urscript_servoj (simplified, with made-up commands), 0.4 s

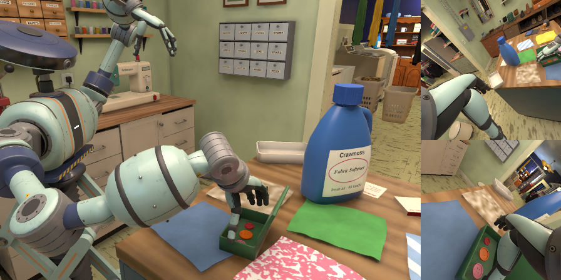R joints 80 50 -53 69 96 -83 -51, 647 -355 40, 14 -7 -99, 43 90 0, 96, tips 14 -27 114, 21 121 114, 4 122 116, -12 122 112. L joints 155 28 -92 94 115 -99 68, 378 73 370, 0 0 -100, -100 0 0, 96, tips 15 12 123, 21 -106 124, 4 -106 125, -13 -107 122. Torso joints 407. Camera 587 -894 429, -3 94 -35, 100 3 0
right: servoj([1.3993, 0.8738, -0.9316, 1.1961, 1.6678, -1.4540, -0.8974])
right: rq_move(0)
right: set_thumb([0.014, -0.027, 0.114])
right: set_index([0.021, 0.121, 0.114])
right: set_middle([0.004, 0.122, 0.116])
right: set_ring([-0.012, 0.122, 0.112])
left: servoj([2.6990, 0.4892, -1.5987, 1.6470, 1.9994, -1.7320, 1.1858])
left: rq_move(0)
left: set_thumb([0.015, 0.012, 0.123])
left: set_index([0.021, -0.106, 0.124])
left: set_middle([0.004, -0.106, 0.125])
left: set_ring([-0.013, -0.107, 0.122])
set_torso([0.407])

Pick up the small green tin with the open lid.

right: servoj([1.3439, 0.8854, -0.9269, 1.2211, 1.6632, -1.4113, -0.9079])
right: set_thumb([0.015, -0.028, 0.114])
